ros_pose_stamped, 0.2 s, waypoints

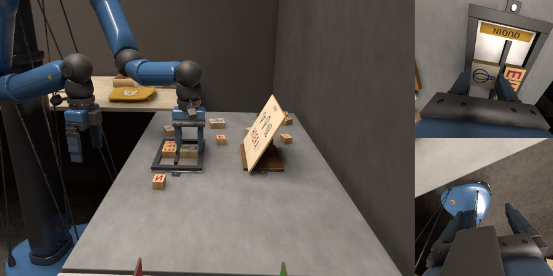R 255 -240 62, 0 0 -100, 0 -100 0, 94. L 501 -80 31, 0 0 -100, -98 -18 0, 54. Base. Camera 770 -1039 439, -20 91 -35, 98 22 1
right_pose: {position: {x: 0.2549, y: -0.2401, z: 0.0623}, orientation: {x: 1.000, y: 0.000, z: 0.000, w: 0.000}}
right_gripper: {position: 0.0940}
left_pose: {position: {x: 0.5012, y: -0.0805, z: 0.0313}, orientation: {x: 0.769, y: -0.639, z: 0.003, w: 0.001}}
left_gripper: {position: 0.0543}
base: {forward: 0.0000, left: 0.0000, turn_left: 0.000}

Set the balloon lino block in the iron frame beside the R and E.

right_pose: {position: {x: 0.2549, y: -0.2403, z: 0.0624}, orientation: {x: 1.000, y: 0.000, z: 0.000, w: 0.000}}
left_pose: {position: {x: 0.5014, y: -0.0805, z: 0.0312}, orientation: {x: 0.769, y: -0.639, z: -0.001, w: 0.002}}
left_gripper: {position: 0.0693}
base: {forward: 0.0000, left: -0.0001, turn_left: 0.000}
